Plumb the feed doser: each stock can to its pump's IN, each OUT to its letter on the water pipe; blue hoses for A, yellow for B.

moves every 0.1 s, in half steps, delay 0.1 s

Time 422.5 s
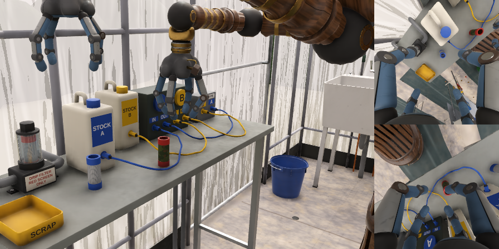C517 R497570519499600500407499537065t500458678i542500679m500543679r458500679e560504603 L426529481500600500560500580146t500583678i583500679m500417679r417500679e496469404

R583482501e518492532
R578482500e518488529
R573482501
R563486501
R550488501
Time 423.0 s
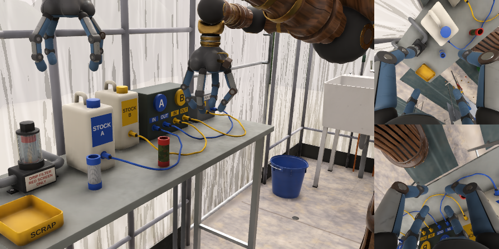C517 R518565520499600500407499537065t500458678i542500679m500543679r458500679e566501613 L426529481500600500560500580146t500583678i583500679m500417679r417500679e496469404

R530494501
hold
hold
hold
hold
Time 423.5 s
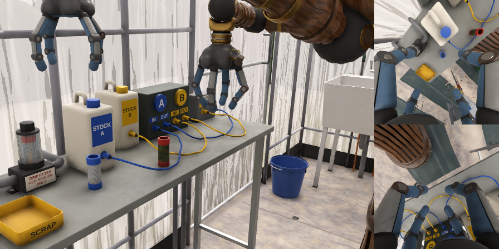C517 R524563520500600500407500537065t500458678i542500679m500543679r458500679e567501615 L426529481500600500560500580146t500583678i583500679m500417679r417500679e496469404

hold
hold
hold
hold
hold
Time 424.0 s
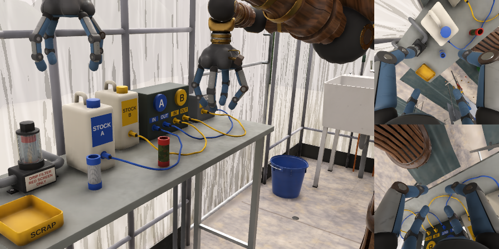C517 R524563520500600500407500537065t500458678i542500679m500543679r458500679e567501615 L426529481500600500560500580146t500583678i583500679m500417679r417500679e496469404

hold
hold
hold
hold
hold
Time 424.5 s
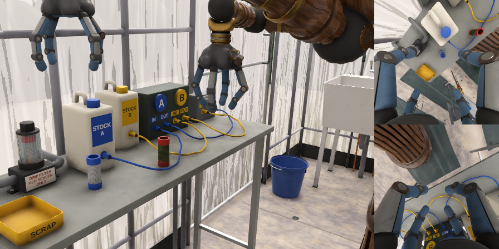C517 R524563520500600500407500537065t500458678i542500679m500543679r458500679e567501615 L426529481500600500560500580146t500583678i583500679m500417679r417500679e496469404

done
